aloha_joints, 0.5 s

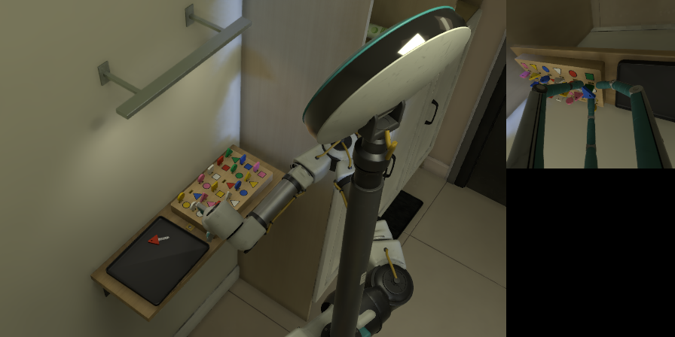R joints 113 28 -105 130 67 -97 29, 581 -71 80, 55 -26 -79, 33 94 -7, 31, tips 0 -23 200, 16 10 199, -20 13 200. Torso joints 298. Base. Camera -318 537 1514, 51 -43 -74, -62 -78 3
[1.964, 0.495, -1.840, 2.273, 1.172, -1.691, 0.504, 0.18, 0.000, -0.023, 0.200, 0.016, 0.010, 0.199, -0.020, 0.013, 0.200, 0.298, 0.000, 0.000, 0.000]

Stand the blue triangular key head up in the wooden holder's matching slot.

[1.793, 0.670, -1.711, 2.166, 0.836, -1.523, 1.298, 0.09, 0.000, -0.021, 0.199, 0.016, 0.009, 0.199, -0.018, 0.009, 0.199, 0.297, 0.000, 0.000, 0.000]
